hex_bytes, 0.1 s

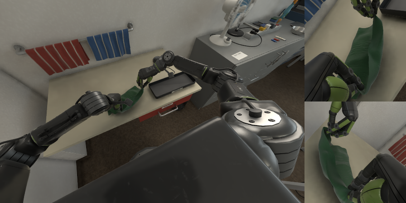R -63 484 422, -32 94 -10, -90 -34 -28, 0, tips 13 38 125, 19 50 125, 5 51 127, -12 47 121, -28 49 110. L -175 483 262, 0 100 -7, 5 -7 -100, 0, tips 11 -53 121, 22 -47 125, 4 -60 124, -13 -50 122, -28 -53 110. Base. Head -26 57. Camera 1348, 0 84 54, 100 0 0

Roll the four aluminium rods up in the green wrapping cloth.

7E78387E182B82C80CFFF8008008008008008008008008008008008008008008007B17ED7B88277F98ACFFF800800800800800800800800800800800800800800800800800800800800
